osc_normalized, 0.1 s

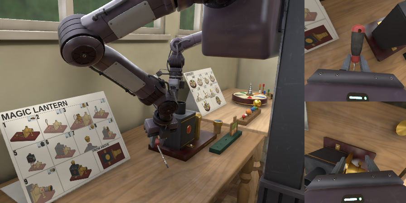R 457 -310 967, -6 15 -99, 36 -92 -17, 62. L 331 13 899, 37 -30 -88, -52 -85 7, 26. Base. Camera -179 750 1292, 57 -78 -25, -81 -59 2

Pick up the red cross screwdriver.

[-0.034, 0.158, 0.021, 0.079, 0.046, 0.074, -0.12, 0.012, 0.026, 0.031, -0.014, -0.091, -0.089, 1.00, 0.000, 0.000, 0.000]
